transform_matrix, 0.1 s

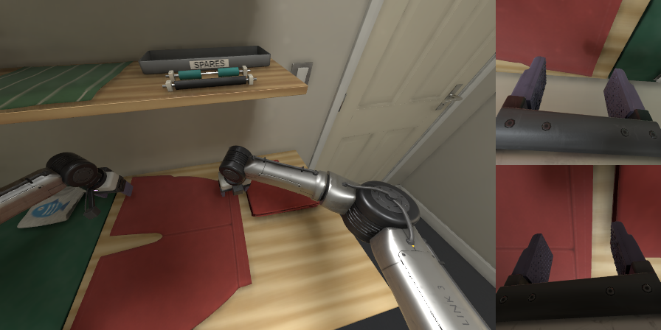R 601 51 130, 26 11 -96, 31 -95 -3, 71. L 590 465 126, 30 4 -95, -11 99 1, 70. Base. Head 0 45. Camera 241 0 604, 71 0 -71, 0 -100 0
right matrix: 0.914 0.308 0.263 0.601 0.288 -0.951 0.114 0.051 0.285 -0.029 -0.958 0.130; gripper: 0.071
left matrix: -0.949 -0.106 0.297 0.590 -0.098 0.994 0.045 0.465 -0.300 0.013 -0.954 0.126; gripper: 0.070
base: 0.000 0.000 0.000
head: 0.001 0.784

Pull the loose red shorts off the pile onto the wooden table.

right matrix: 0.875 0.369 0.313 0.625 0.338 -0.929 0.149 0.058 0.346 -0.025 -0.938 0.111; gripper: 0.067
left matrix: -0.921 -0.123 0.370 0.629 -0.113 0.992 0.050 0.479 -0.373 0.005 -0.928 0.107; gripper: 0.066
